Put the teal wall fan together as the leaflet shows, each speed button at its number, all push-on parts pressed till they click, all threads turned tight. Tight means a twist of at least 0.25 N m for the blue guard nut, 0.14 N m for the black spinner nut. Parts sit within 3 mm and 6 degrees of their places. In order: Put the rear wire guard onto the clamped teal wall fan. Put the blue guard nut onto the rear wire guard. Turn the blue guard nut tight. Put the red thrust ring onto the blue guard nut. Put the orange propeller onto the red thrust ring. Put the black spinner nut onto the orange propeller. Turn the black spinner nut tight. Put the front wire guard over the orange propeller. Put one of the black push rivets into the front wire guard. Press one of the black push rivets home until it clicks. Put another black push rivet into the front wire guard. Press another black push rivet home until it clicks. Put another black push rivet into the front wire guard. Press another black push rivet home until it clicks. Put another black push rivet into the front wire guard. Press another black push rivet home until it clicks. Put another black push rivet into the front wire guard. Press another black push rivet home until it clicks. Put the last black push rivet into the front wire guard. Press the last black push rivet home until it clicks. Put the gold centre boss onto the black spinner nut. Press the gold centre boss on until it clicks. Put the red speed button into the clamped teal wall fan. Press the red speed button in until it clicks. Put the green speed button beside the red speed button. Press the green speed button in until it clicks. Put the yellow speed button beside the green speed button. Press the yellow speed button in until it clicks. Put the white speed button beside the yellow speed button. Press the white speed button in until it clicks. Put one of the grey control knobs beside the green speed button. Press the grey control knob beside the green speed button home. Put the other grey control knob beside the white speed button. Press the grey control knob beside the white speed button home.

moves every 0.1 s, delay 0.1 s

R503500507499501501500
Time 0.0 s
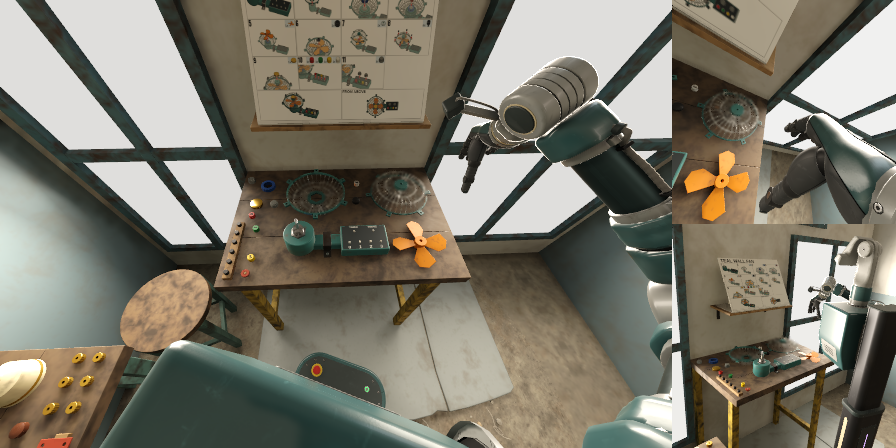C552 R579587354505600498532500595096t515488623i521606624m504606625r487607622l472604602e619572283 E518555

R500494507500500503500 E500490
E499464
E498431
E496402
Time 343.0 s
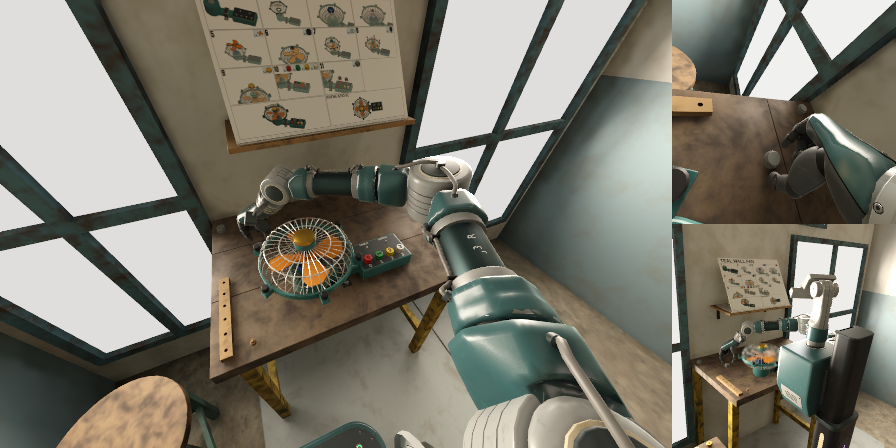C541 R445619368500600500405500532026t515519624i515575626m506544574r490540566l478539560e541563348 E479543

R501511519t501505500i500495500e523480498
R501507520501503499500t500505500i500495500e522480498
Rt500504500i500495500e523480498
Rt500504500i500495500
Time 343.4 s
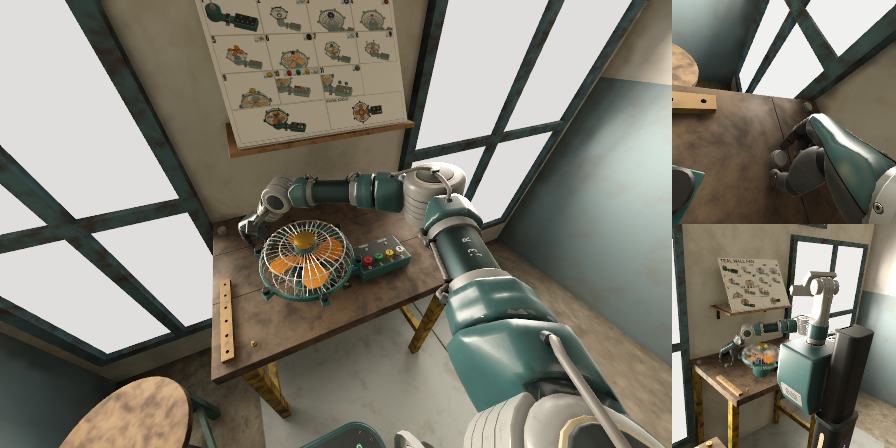C541 R445625367500600500405500532019t515523624i515571626m506544574r490540566l478539560e541566348 E479543

Ri500494500
Rt500504500i500494500
Rt499500500i500498500
Rt500507498i500493497m500500499r500500499l501500499
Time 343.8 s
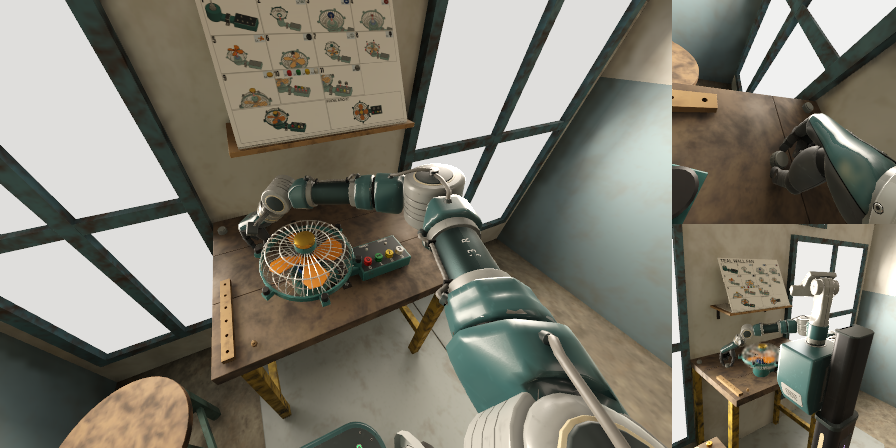C541 R445625367501600500405500531014t515526624i515565626m506544574r490540566l478539560e541566348 E479543

Rt501514496i502486495m500500497r500500497l501500497
Rt502519494i502483494
R502500521m500500497r500500497l501500497
R502493521i503483495m500500497r500500497l501501497
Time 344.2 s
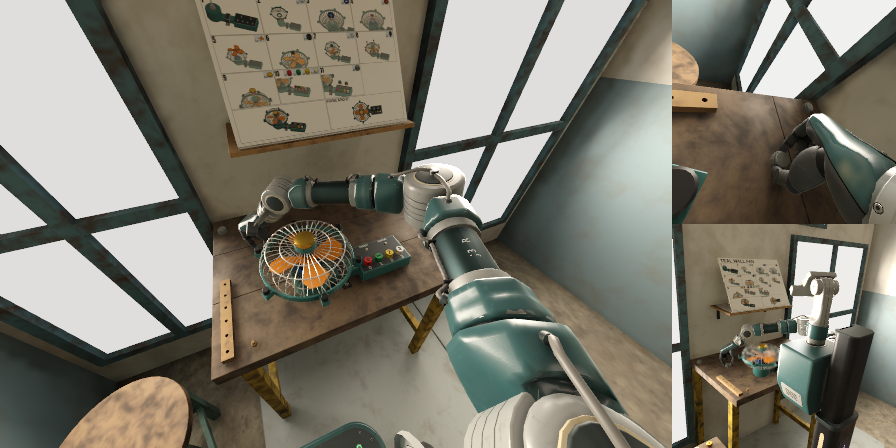C541 R445625367501600500405500531011t515528624i515564625m506544572r490540563l479539557e541566348 E479543

R503483520500504499500t502517495m500500497
R505471519501506501500m500500497r500500497l500500498
R510464517503508502500m500500497l500500498e539461494
R516456514505510504500i502483494m500500497r500501497l500500498e549456490
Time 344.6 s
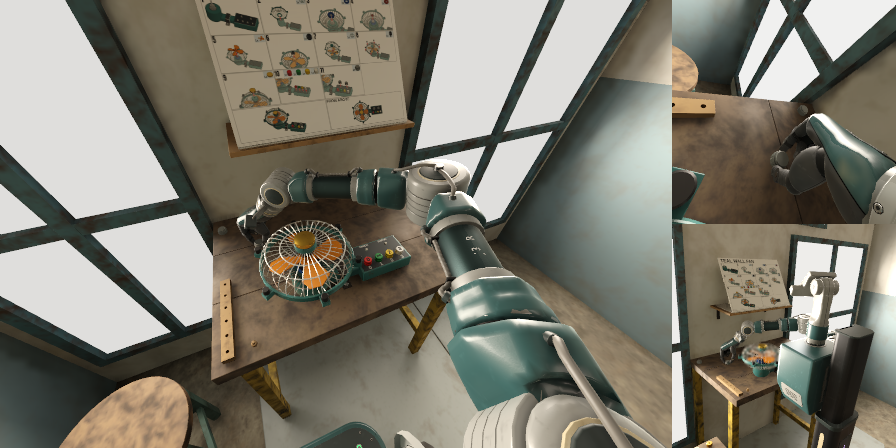C541 R446619367500600500405500533011t515528624i516564625m506544568r490540560l479540554e543563348 E479543

R523451512506510505500e558455485
R530452510506510506500m500500497r500501498l500501499
R536456508505509506500
R544465507504507505500
